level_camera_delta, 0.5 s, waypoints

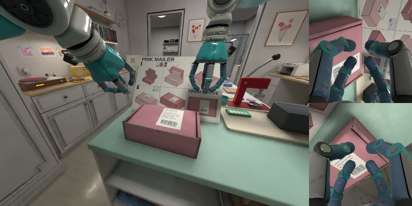R 160 91 320, 0 100 -1, -32 -1 -95, 27, tips 0 -20 123, 20 0 123, 0 20 123, -20 0 123. L -90 81 306, 23 71 67, -51 -50 70, 22, tips 0 18 123, 18 0 123, 0 -18 123, -17 0 123. Base. Head -6 24. Camera 265, 0 41 91, 100 0 0

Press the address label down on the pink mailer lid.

done
